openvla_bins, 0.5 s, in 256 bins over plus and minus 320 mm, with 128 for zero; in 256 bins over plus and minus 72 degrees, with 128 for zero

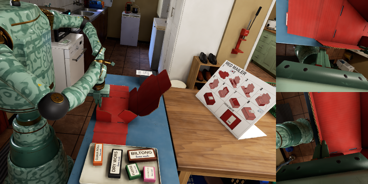R -205 65 989, -10 77 64, 100 7 7, 3. L -240 -45 1196, 3 100 5, 8 4 -100, 0. Base. Camera 628, 12 -86 -50

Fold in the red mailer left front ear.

128 128 128 128 128 128 0 133 128 129 128 129 128 0 128 128 128
